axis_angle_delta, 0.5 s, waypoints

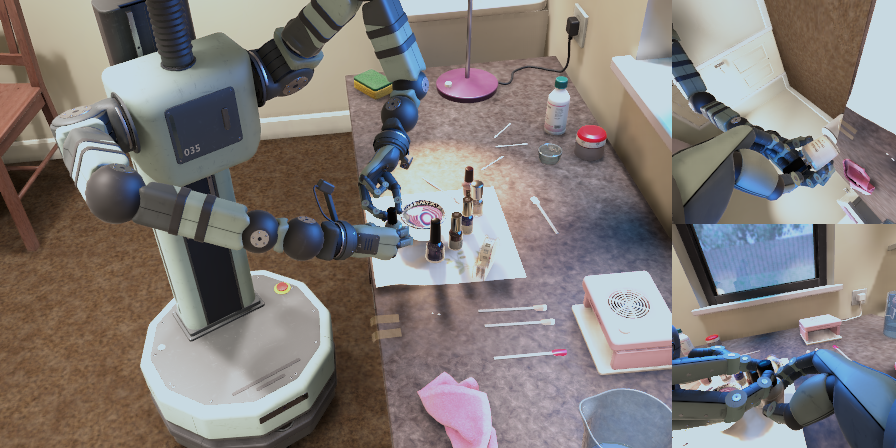R 510 176 117, -47 70 -53, 84 55 -1, 22, tips 11 20 105, 21 55 106, 7 54 106, -9 36 47. L 496 179 154, 91 -17 -37, 21 98 7, 14, tips 13 -27 104, 20 -52 105, 5 -54 105, -9 -37 47. Camera 1313 -381 955, -67 37 -64, 53 84 -8

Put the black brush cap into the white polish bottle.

right position: 0.0 0.0 0.0; gripper: 0.7; thumb: 0.6 3.1 -1.2; index: -0.4 -1.7 -0.6; middle: -0.3 -1.6 -0.7; ring: 0.0 0.0 0.0
left position: 0.0 0.0 0.0; gripper: 2.1; thumb: 0.0 0.4 0.0; index: -0.1 -0.4 0.0; middle: 0.0 -0.3 0.0; ring: 0.0 0.0 0.1
